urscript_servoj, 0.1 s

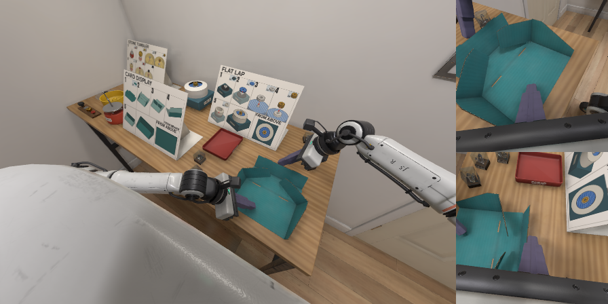R joints 72 18 -81 69 -90 62 -38, 560 28 878, 7 49 -87, 99 -12 1, 0. L joints 15 50 -55 129 -148 52 12, 365 70 818, 39 -53 -75, -81 -59 0, 0. Torso joints 391. Base. Head 29 49. Camera 137 38 1357, 57 32 -75, 49 -87 0
servoj([1.2510, 0.3098, -1.4105, 1.2014, -1.5694, 1.0827, -0.6596]) # right
rq_move(255) # right
servoj([0.2701, 0.8758, -0.9547, 2.2568, -2.5752, 0.9063, 0.2063]) # left
rq_move(255) # left
set_torso([0.391])
set_base([0.000, 0.000, 0.0000])
set_head([0.5094, 0.8542])

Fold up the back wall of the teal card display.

servoj([1.2713, 0.3467, -1.3987, 1.3000, -1.5302, 1.1415, -0.6260]) # right
rq_move(177) # right
servoj([0.2735, 0.8649, -0.9630, 2.2372, -2.5723, 0.9171, 0.2024]) # left
